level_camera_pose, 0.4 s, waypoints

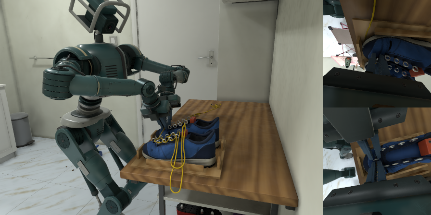R 1 350 977, 32 86 40, 91 -18 -37, 4. L 13 352 1010, -4 86 -50, 91 -17 -37, 10. Base. Camera 435, -1 27 96, 100 3 0
R500587494532586540591482463004 L503588502496586450591483463010 B500500500

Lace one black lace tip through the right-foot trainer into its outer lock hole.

R500587494532586540591482463000 L504588502496586450591483463000
